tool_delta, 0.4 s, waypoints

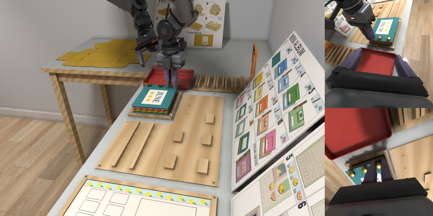R 15 412 865, 1 100 0, 91 -1 -41, 17. L -58 356 1003, 23 55 -80, -91 40 2, 94. Base. Camera 463, -3 52 86, 100 5 0

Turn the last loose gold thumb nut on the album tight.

R500498501501499610483 L500501499500500500500 B500500500
